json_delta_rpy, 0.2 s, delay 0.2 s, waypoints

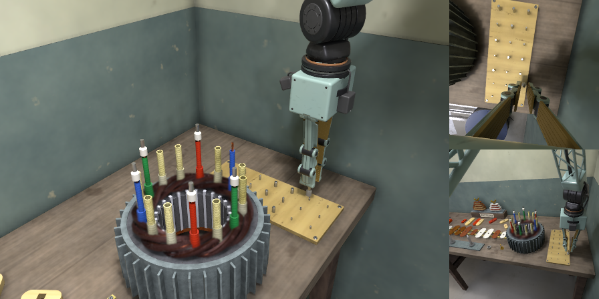R 747 -339 69, 0 0 -100, 0 -100 0, 18. Camera 467 335 565, 52 -67 -52, -79 -61 -1

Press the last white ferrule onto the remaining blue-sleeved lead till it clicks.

{"arm": {"position": {"x": -0.1, "y": -0.1, "z": -16.4}, "rotation": {"roll": 0.0, "pitch": -0.1, "yaw": -0.1}}}
